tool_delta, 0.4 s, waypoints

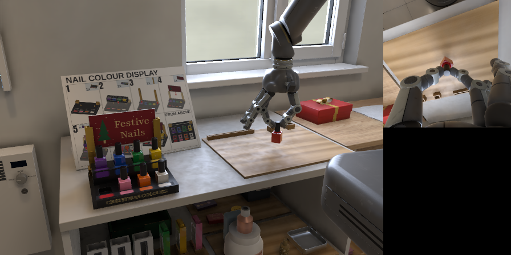R 276 347 999, 0 100 0, -100 0 -2, 10, tips 0 -19 175, 30 105 171, 0 15 178, -30 104 173. Camera 1260, 0 34 94, 100 1 0

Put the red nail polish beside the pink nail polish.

R546588484500500482490t500526487i500491504m500459476r500504497
